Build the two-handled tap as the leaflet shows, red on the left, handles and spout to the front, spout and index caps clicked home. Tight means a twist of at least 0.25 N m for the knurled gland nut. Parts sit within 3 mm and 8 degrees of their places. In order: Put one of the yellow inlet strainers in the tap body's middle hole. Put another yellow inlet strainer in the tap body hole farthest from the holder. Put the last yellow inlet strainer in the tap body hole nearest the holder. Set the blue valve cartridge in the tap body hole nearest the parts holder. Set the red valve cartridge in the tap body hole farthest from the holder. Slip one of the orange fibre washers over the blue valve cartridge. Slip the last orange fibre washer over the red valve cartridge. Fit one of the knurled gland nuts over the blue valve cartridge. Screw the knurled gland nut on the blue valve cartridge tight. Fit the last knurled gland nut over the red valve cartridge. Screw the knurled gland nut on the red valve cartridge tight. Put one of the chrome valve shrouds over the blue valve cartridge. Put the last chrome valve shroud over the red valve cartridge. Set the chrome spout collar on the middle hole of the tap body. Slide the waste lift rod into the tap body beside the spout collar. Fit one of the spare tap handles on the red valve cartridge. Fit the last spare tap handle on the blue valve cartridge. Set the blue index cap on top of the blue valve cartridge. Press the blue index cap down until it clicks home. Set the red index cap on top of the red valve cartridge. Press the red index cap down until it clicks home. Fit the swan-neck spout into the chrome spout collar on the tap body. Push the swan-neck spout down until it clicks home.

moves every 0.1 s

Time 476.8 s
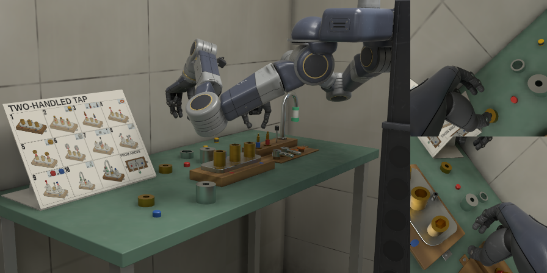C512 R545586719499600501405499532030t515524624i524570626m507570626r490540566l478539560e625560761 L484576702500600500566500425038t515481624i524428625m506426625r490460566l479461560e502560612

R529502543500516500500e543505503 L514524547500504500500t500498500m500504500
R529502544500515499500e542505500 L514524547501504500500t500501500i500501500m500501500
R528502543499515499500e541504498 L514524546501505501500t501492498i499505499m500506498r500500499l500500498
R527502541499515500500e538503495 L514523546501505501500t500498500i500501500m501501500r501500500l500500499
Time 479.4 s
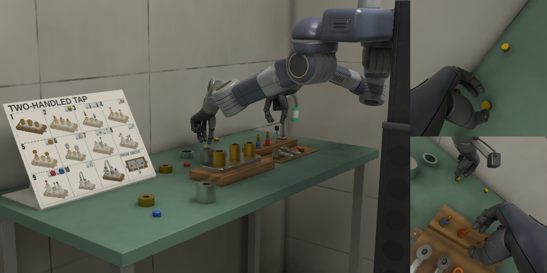C512 R565588750500600500424500565030t515524624i524570626m507570626r490540566l478539560e654563760 L502611767500600500549500413030t515476624i524430625m506431625r490460566l478461560e520557665

L498512495t500495500i500504500m500505500
L499511497500500500500m500505500
L500506499t500496500i500504500m500505500
L501501499t500496500i500504500m500505500
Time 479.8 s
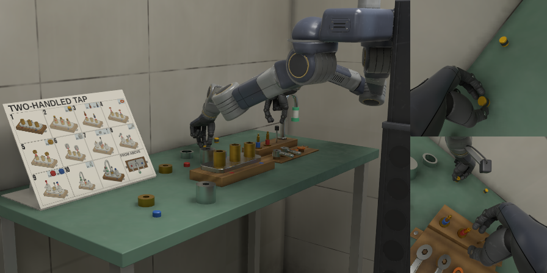C512 R565588750500600500424500565030t515524624i524570626m507570626r490540566l478539560e654563760 L501615766500600500549500413021t515471624i524435625m506436625r490460566l478461560e521559664

Li500504500m500505500
Lt500496500i500504500m500505500
Lt500496500i500504500m500505500
Lt500501500i500504500m500500499
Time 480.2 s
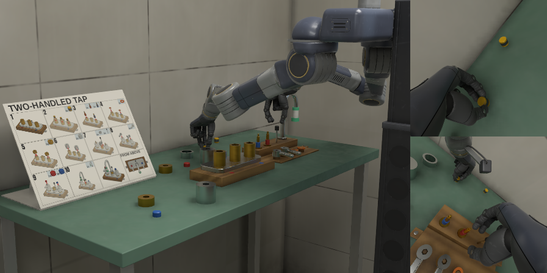C512 R565588750500600500424500565030t515524624i524570626m507570626r490540566l478539560e654563760 L501615766500600500549500413013t515468625i524439625m506441626r490460566l478461560e521559664

Lt500498499i500501500m500502499
Lt500493498i500501499m500503498r500500499l501500499
L500497498t501488497i499502499m500505498r500500497l501500497
L501487496
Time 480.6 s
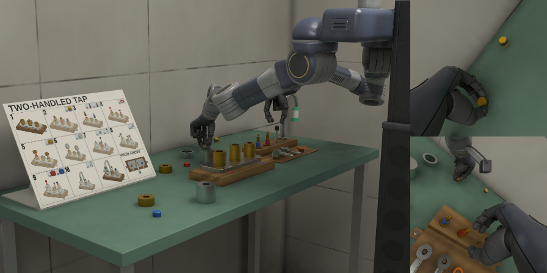C512 R565588750500600500424500565030t515524624i524570626m507570626r490540566l478539560e654563760 L501615766500600500549500413012t515467624i524440625m506441625r490460565l479461559e520559664

L501476491t501491498i499504499r500500497
L502473475m500505498r500500497l501500497e481500477
L504476460i499505498m500506498r500500497e476506464
L505480451t500490497i499506498r500500497e479511458
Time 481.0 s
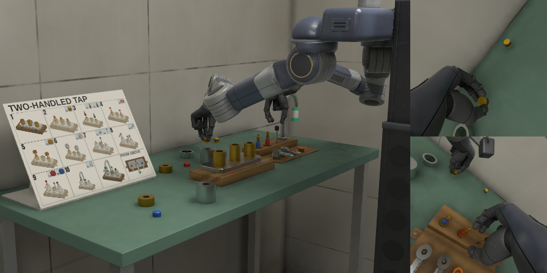C512 R565588750500600500424500565030t515524624i524570626m507570626r490540566l478539560e654563760 L502605756499600501549501413011t516467624i523440625m506441625r490460561l479461555e513560654

L506483449t500488496r500500497l500500498e483512458
L506485449m500506497l500500498
L506486449r500499497l500499498
L506487449
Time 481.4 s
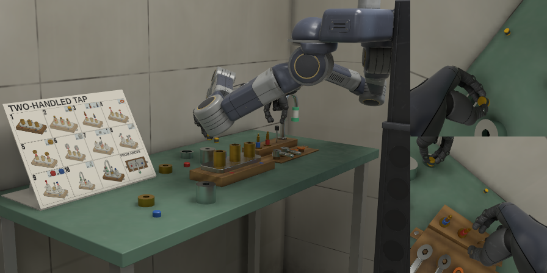C512 R565588750500600500424500565030t515524624i524570626m507570626r490540566l478539560e654563760 L505598734499600501549501413011t515467624i523440625m507442625r490460559l479461553e507566635

L506489448e497508459
L506491447r499499499l500499499
L506492447
L506493448
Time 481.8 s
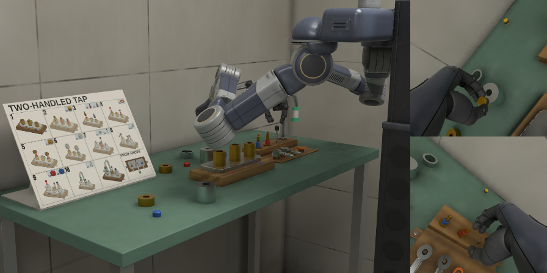C512 R565588750500600500424500565030t515524624i524570626m507570626r490540566l478539560e654563760 L507593711499600501549501413011t515467624i524440625m507442625r490459557l479459552e508570615

L506493448t501488496r500499499l500499499e510508457
L506494448e513506456
L506494448
L506493448
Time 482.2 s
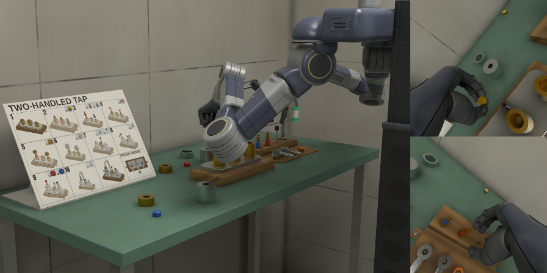C512 R565588750500600500424500565030t515524624i524570626m507570626r490540566l478539560e654563760 L510590689499600501549501413011t515467624i524440625m507442625r490458556l478458551e515574595

L506494450
L505499460
L504504472
L502504486
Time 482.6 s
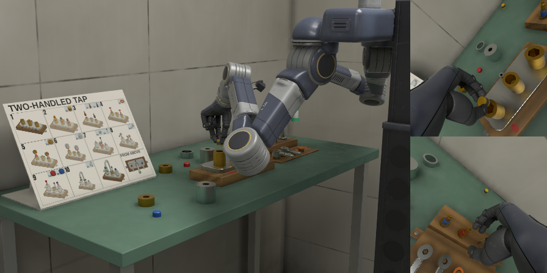C512 R565588749500600500424500565030t515524624i524570626m507570626r490540566l478539560e654563760 L512589671499600501549501413011t515467624i524440625m507442625r490458556l478458551e527578581

L501501496
hold
hold
L500502499499500500500e498498499
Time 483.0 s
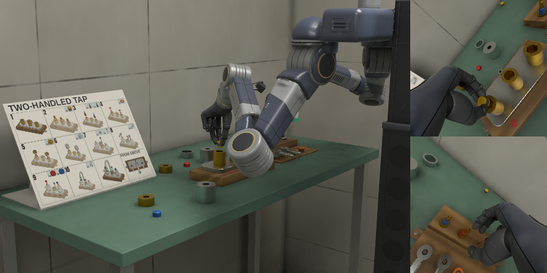C512 R565588750500600500424500565030t515524624i524570626m507570626r490540566l478539560e654563760 L512590670500600500549500413011t515467624i524440625m507442625r490458556l478458551e528578580

L500505499e500499498
R501500499 L500507500e503502498
L500507500
L500507499
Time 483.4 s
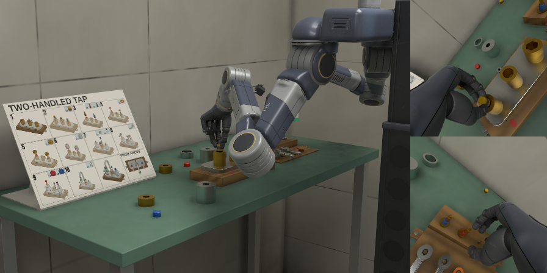C512 R565588749500600500424500565030t515524624i524570626m507570626r490540566l478539560e654563760 L511593670500600499549500413011t515467624i524440625m507442625r490458556l478458551e529578579

L501506499t500491497i499504498m499505498r500499500
L501503500t500497499i500501499m500502499
L501501500t500501500i500499500m500499500r500501500
Lt500502500i500498500m501498500r500501500
